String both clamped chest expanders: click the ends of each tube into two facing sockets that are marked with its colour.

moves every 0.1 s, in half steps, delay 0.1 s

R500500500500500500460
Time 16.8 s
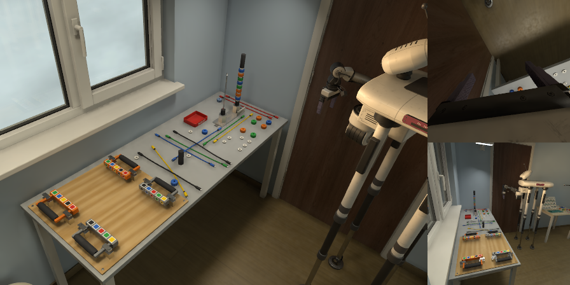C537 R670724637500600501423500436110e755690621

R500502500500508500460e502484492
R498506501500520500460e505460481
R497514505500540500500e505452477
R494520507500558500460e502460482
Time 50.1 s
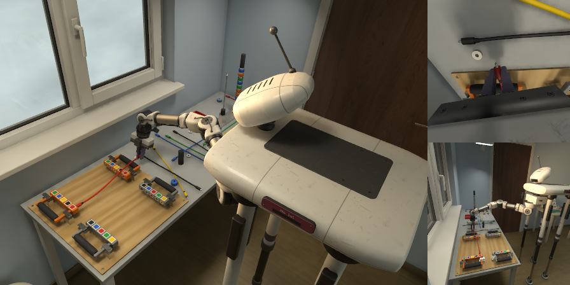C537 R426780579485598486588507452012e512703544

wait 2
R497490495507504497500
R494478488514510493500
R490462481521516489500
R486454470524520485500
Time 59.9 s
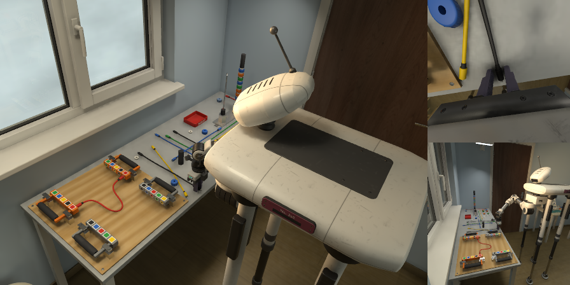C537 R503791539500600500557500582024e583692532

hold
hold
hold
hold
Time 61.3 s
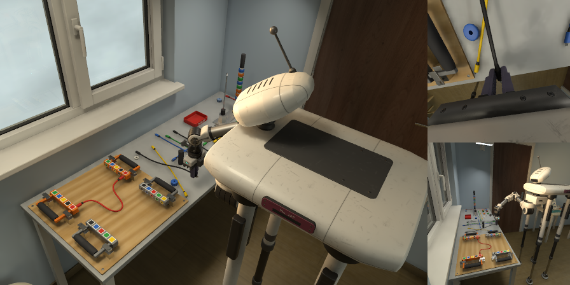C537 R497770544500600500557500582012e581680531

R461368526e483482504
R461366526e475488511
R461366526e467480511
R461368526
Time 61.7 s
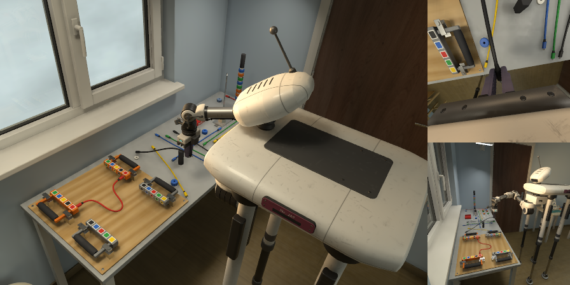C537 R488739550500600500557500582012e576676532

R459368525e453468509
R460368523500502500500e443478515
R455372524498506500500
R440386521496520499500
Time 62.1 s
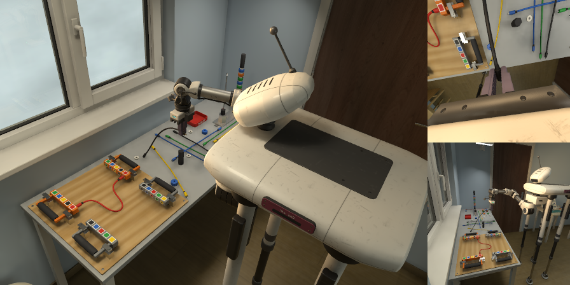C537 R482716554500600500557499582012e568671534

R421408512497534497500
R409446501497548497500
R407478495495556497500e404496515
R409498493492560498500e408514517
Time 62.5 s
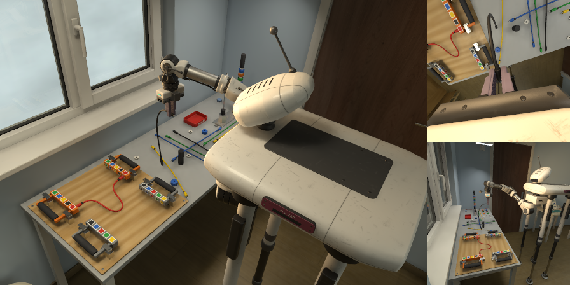C537 R467697557502600497573501568012e550662534

R410502491492560498500
R410500491492560498500
R408498489494560501500
R408500491493562503500
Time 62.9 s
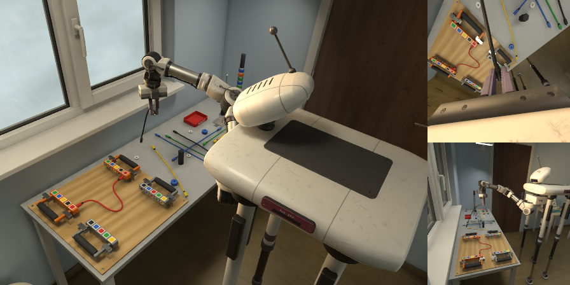C537 R449697555501600490595502532012e531663536

R408500491493560503500
R407500493491560502500
R405500492493560504500
R405500492493560504500
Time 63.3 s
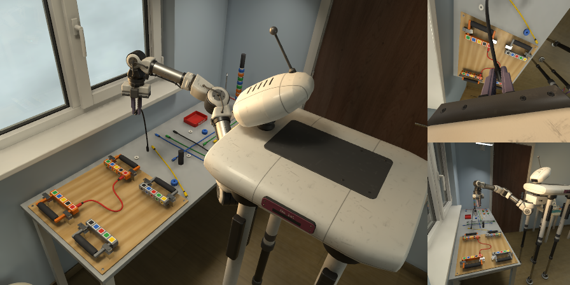C537 R430697554495599485599503490012e515663534

R404500488493558504500
R398504470490554508500
R393510448489546510500
R400516425487528511500
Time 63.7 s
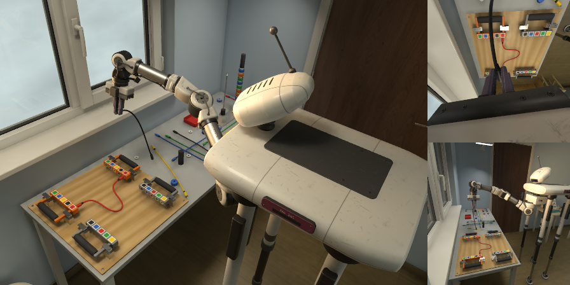C537 R410697551485597483587504452012e500665529

R412522410485512513500e462534497
R424532404484504515500
R430544406484500515500
R436558411485498513500
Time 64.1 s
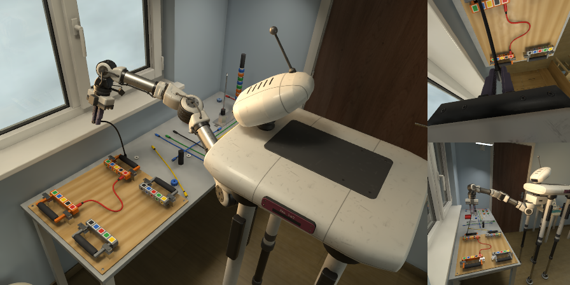C537 R392702534475594476580506440012e491671528

R441570417487498511500
R449584427491500510500
R460594435496500509500
R470604446501500506500
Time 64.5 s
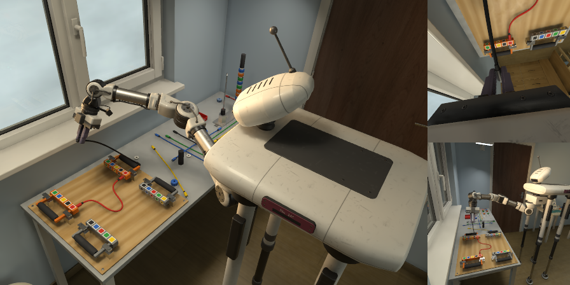C537 R380715517467589467580507440012e487679529

R476610455503500503500
R480616462508500500500
R486618470513500497500
R493618476521502489500
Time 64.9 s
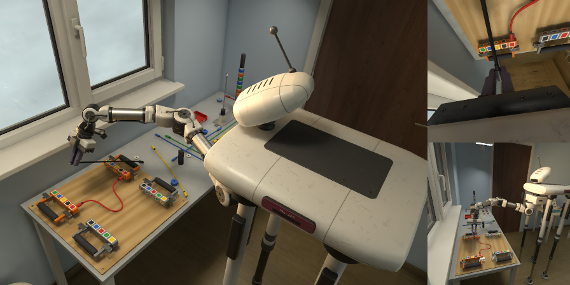C537 R374740506465589470579511440012e484690529

R497616485531504483500
R500610490538506476500
R503596497541508475500
R504574501536506478500
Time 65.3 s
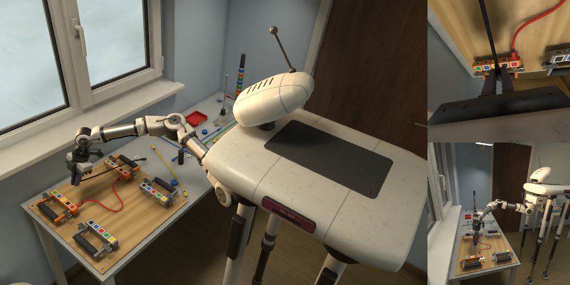C537 R374763503477597490579513440012e473691521

R504552501527504482500
R504526501515502489500
R502508500
R500500502502500500500
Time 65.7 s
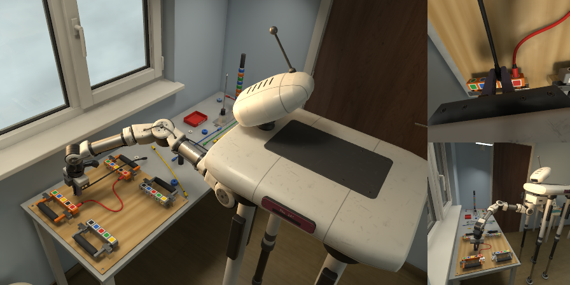C537 R374773503488599506579514441012e467692515

R500500500
hold
hold
hold
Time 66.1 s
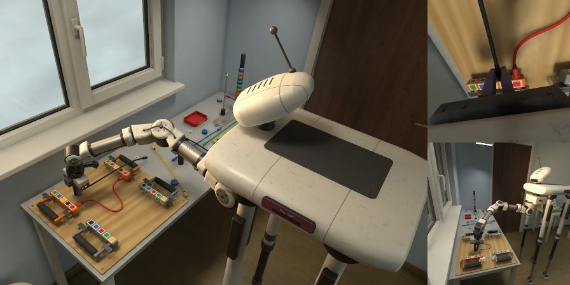C537 R374773503487599507579514441012e467692515

hold
hold
hold
hold
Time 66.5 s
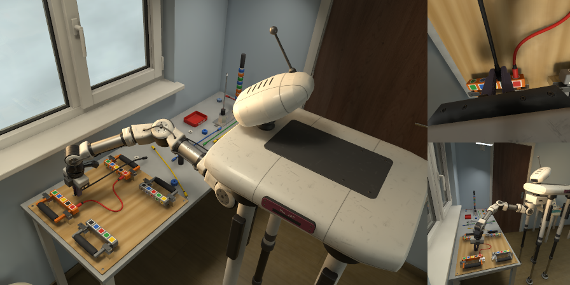C537 R374773503487599507579514441012e468692515

R500522500
R499544498
R494552490
R488538483
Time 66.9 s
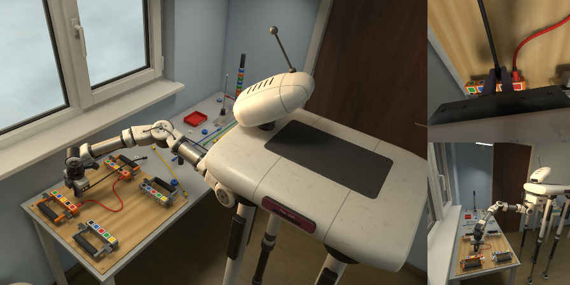C537 R374778503488599507579514441012e466696514

R486518480
R486506480
R485500476498500501500
R483502469
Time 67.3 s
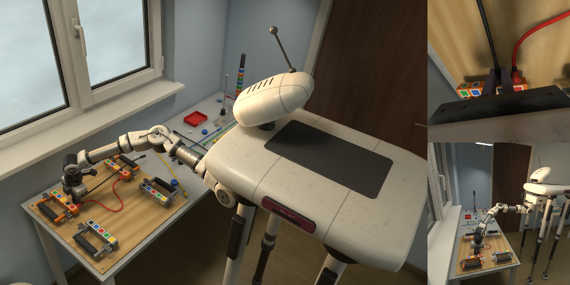C537 R372782500488599507579514440012e464698512

R479502460495498505500
R476502455
R480502461
R482502463
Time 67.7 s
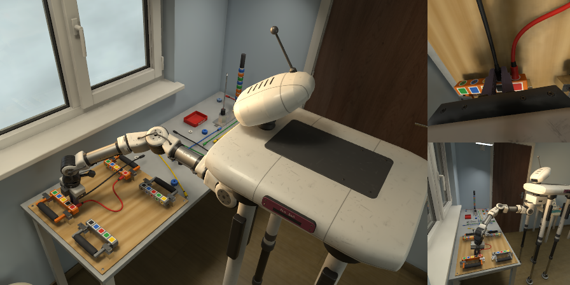C537 R371782498488599508579514440012e463698510

R487502474
R493502486495498503500
R499500498498498501500
R503500505
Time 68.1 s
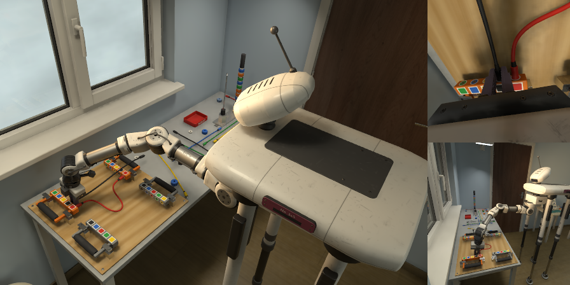C537 R371782498488599508579514440012e463698510

R503500505
hold
hold
R502500500500500498510
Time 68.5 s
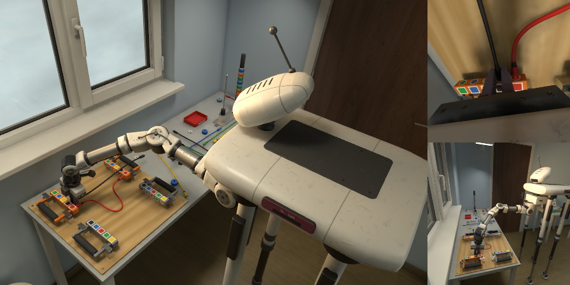C537 R371782498487599507579515441012e463698511

R503500503500500498509
hold
hold
hold
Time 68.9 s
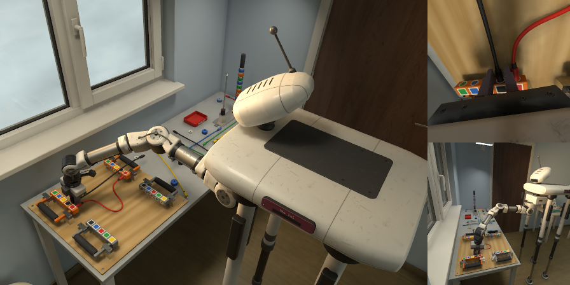C537 R372782499487599507579514441022e464698512

hold
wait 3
R502478499
R508452500500500500513
R525422514500500502500
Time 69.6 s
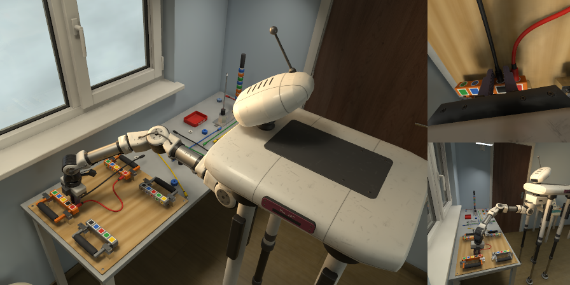C537 R372781499488599507579514441021e464697512

R547412536498500501500
R569422563495498503500
R583444583493496503500
R593468596493498503500
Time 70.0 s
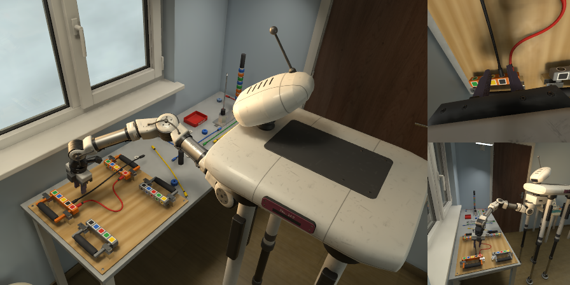C537 R380765505486599506579515441034e474686520

R594482598493498503500
R594492598493498503500
R596500598493496503500
R594508598493496503500e606512547
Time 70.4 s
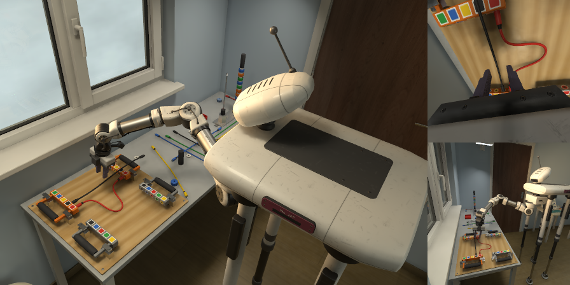C537 R399760524483599501580514442034e495681534

R595514596493498503500e603518541
R595524596493498503500e601524534
R593528596493498503500
R591534593493496503500
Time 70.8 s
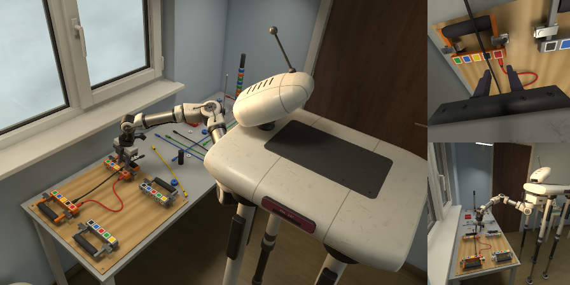C537 R420763546480598496581514443034e521685544

R586534588493496503500
R571528572495498503500
R550518551
R525510524
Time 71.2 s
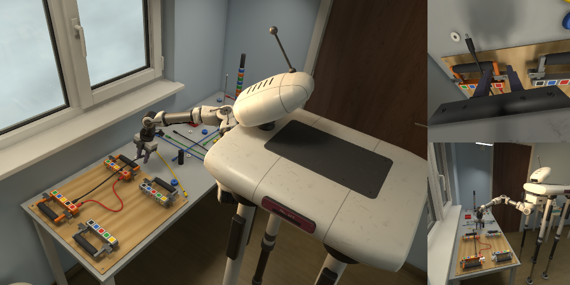C537 R435769561479597492582513444034e532690546

R508504508500500500500
hold
hold
hold
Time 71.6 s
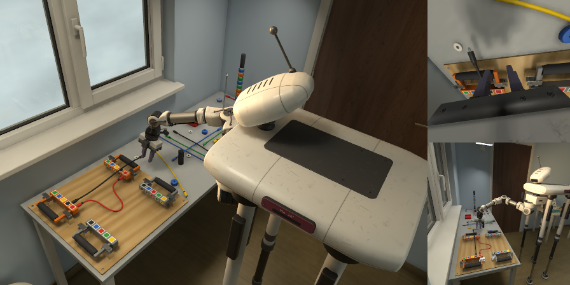C537 R438770564478597491582513444034e535691546

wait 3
R487504522500502500500
R475510546500504500500
R462524567500506500500
R457534570500508500500
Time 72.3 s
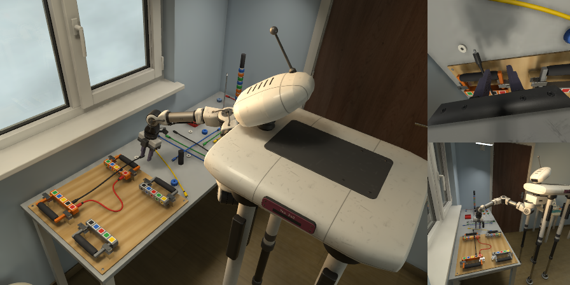C537 R435771570478597492581513442034e529695546

R464544549
R477546519
R491532502
hold
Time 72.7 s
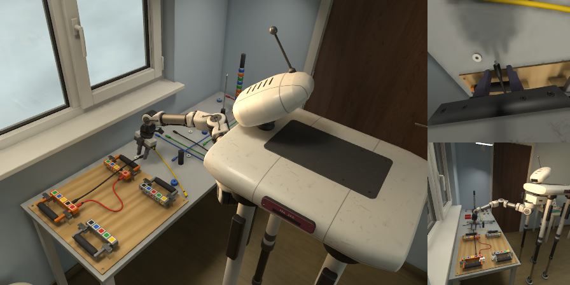C537 R428779578478597492579513440034e520702546

hold
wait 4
R500500500500500500466
hold
hold
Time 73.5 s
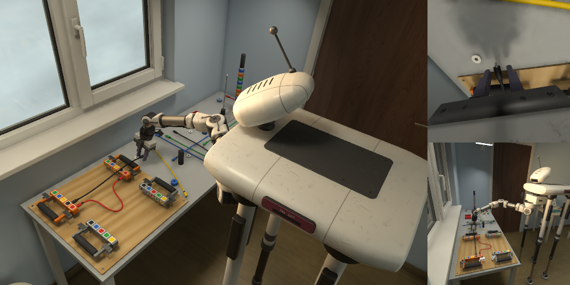C537 R428780578478597492579513440034e521701546

hold
hold
hold
hold
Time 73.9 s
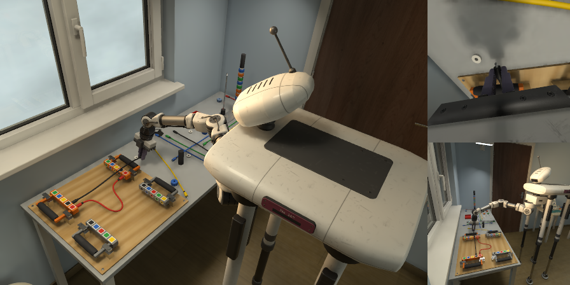C537 R428780578478597492579513440012e521701546

hold
R494484492507502496500
R484464480515502489500
R468450453520500486500
R454450432518500486500
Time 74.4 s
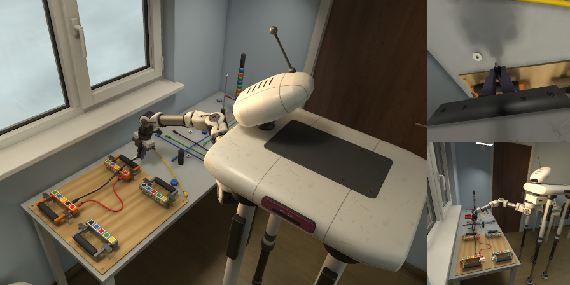C537 R427777577481598497579514440012e519697546

R440468414512502491500
R432486402
R430500395
R431504398
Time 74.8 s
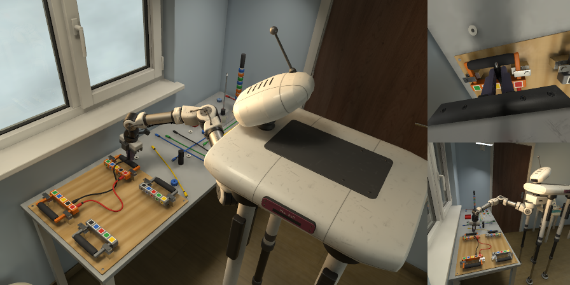C537 R415770558488599506579514440012e506688541

R434518403
R442534415
R463550446
R486554480
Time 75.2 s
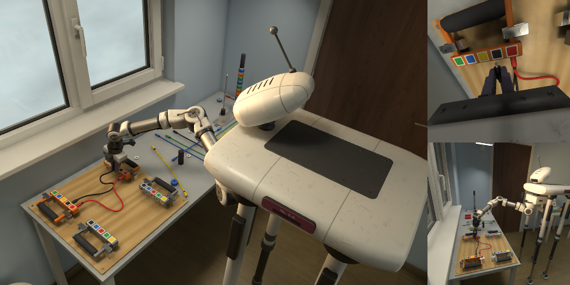C537 R403773541488599506579513440012e497689537

R500540498
hold
hold
hold
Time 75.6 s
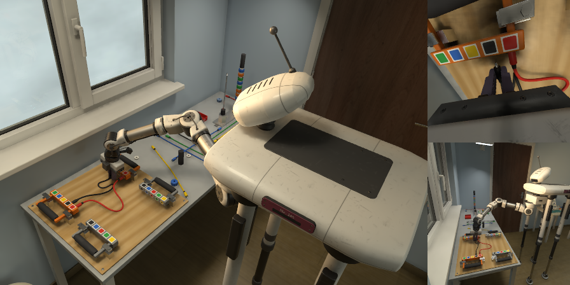C537 R401781539487599506579513440012e494693536

hold
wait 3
R507506512502500499500
R513510522
R516510526502500499500
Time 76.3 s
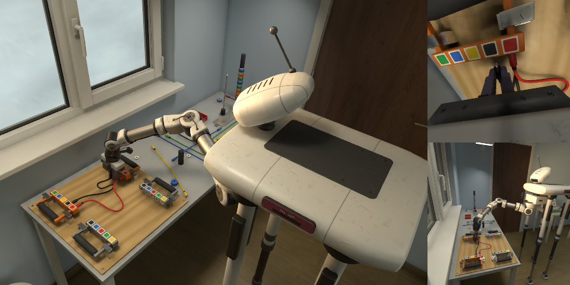C537 R402781540488599506579514440012e494693536

R513506522502500499500
R515502524
R519502533505500497500
R525502541505502495500
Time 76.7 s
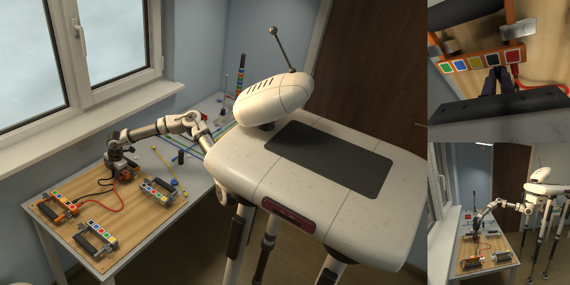C537 R404782543488599506580514441012e496693537

R528502548508502494500
R526502545
R521502540
R516502528
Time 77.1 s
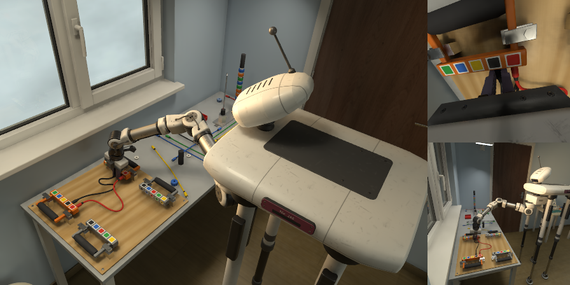C537 R405782544488599506580513441012e497693538

R509500516505504497500
R503500507504502499500
R499500498502502500500
R499500498
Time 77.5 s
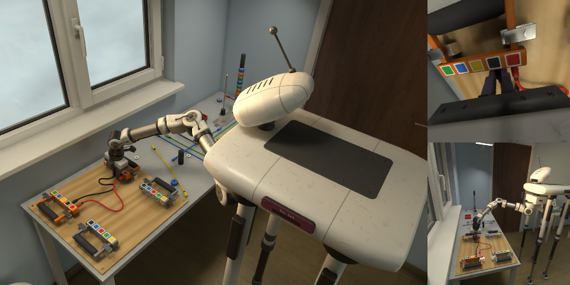C537 R405782544488599507579514440012e497693538

hold
hold
R500500500500500498510
R500500500500500498509
R499500498
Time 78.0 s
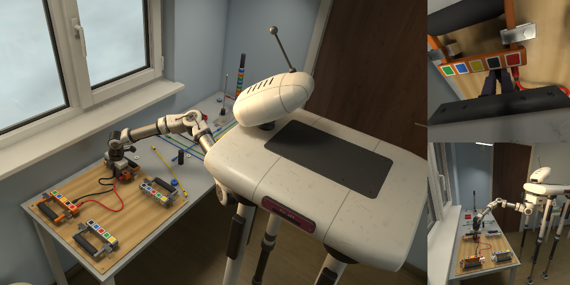C537 R405782544488599507579513440012e496693538

hold
hold
hold
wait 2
R502474499
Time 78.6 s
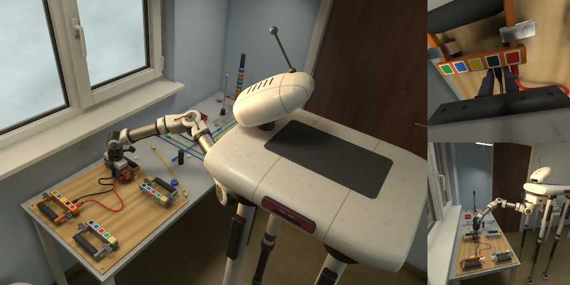C537 R404782543489599507579513440021e496693537

R511450498500498500503
R541430508500488500500
R576434520498478500500
R609456536499468498500
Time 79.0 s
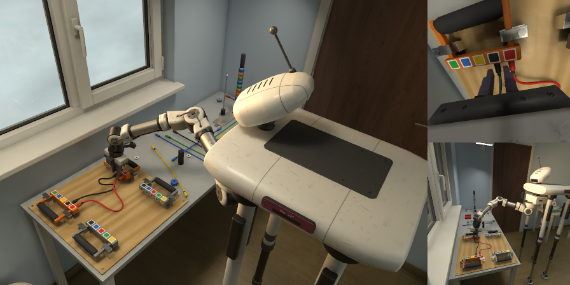C537 R407774543489599507581513443021e500688538

R627482546497460495500e620488530
R634498550497456495500
R636500552497456495500
R636502550499456496500
